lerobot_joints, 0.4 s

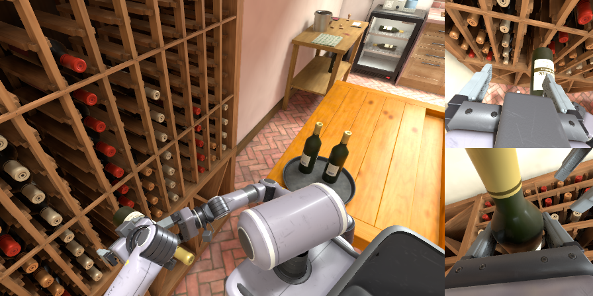R joints 74 1 -66 103 -129 34 -59, 371 226 1064, 17 98 -8, 12 6 99, 78. L joints 144 61 -83 121 91 -109 69, 368 311 1174, 73 22 -64, 28 -96 -1, 94. Torso joints 252. Camera -59 330 1781, 58 -48 -66, -64 -77 0
{"right_j1.pos": 74.3, "right_j2.pos": 1.4, "right_j3.pos": -65.9, "right_j4.pos": 102.7, "right_j5.pos": -129.5, "right_j6.pos": 33.9, "right_j7.pos": -59.1, "right_grip.pos": 83, "left_j1.pos": 143.5, "left_j2.pos": 61.3, "left_j3.pos": -83.2, "left_j4.pos": 121.2, "left_j5.pos": 91.1, "left_j6.pos": -109.3, "left_j7.pos": 69.5, "left_grip.pos": 100, "t1.pos": 252.2}

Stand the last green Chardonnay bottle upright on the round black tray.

{"right_j1.pos": 74.6, "right_j2.pos": 19.5, "right_j3.pos": -60.4, "right_j4.pos": 114.8, "right_j5.pos": -113.3, "right_j6.pos": 41.6, "right_j7.pos": -56.5, "right_grip.pos": 65, "left_j1.pos": 143.6, "left_j2.pos": 61.2, "left_j3.pos": -83.2, "left_j4.pos": 121.6, "left_j5.pos": 91.1, "left_j6.pos": -109.4, "left_j7.pos": 69.8, "left_grip.pos": 100, "t1.pos": 252.7}
